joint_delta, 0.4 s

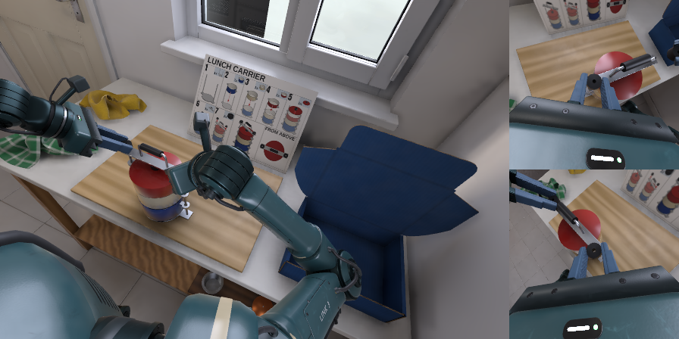R joints 49 37 -36 139 -121 92 30, 396 -75 983, 51 50 -70, 70 -72 -1, 26. L joints 118 55 -116 128 -105 39 36, 450 98 966, 48 -51 -71, -73 -68 -1, 25. Torso joints 315. Base. Camera 74 -215 1387, 67 -1 -74, 15 -98 14

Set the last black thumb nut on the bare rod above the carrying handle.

R505485484486484498500490 L500500500499507499496492
